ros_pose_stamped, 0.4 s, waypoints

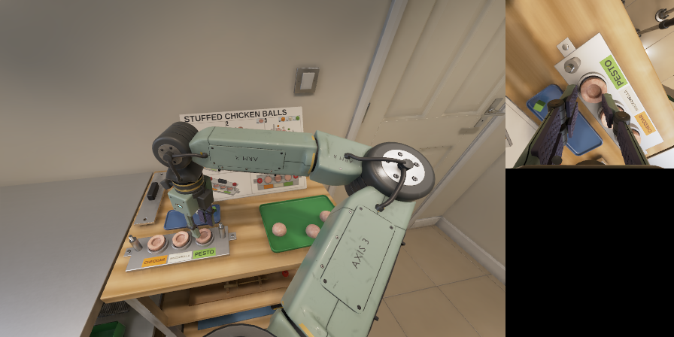R 556 73 63, 0 0 -100, -82 57 0, 34. Base. Camera 241 -14 476, 79 -13 -60, -17 -99 0
pose: {position: {x: 0.5559, y: 0.0727, z: 0.0633}, orientation: {x: -0.466, y: 0.885, z: 0.000, w: 0.001}}
gripper: {position: 0.0339}
base: {forward: 0.0000, left: 0.0000, turn_left: 0.000}

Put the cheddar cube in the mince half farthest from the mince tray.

pose: {position: {x: 0.5921, y: 0.0758, z: 0.0680}, orientation: {x: -0.160, y: 0.987, z: 0.000, w: 0.000}}
gripper: {position: 0.0211}
base: {forward: -0.0001, left: 0.0000, turn_left: 0.000}
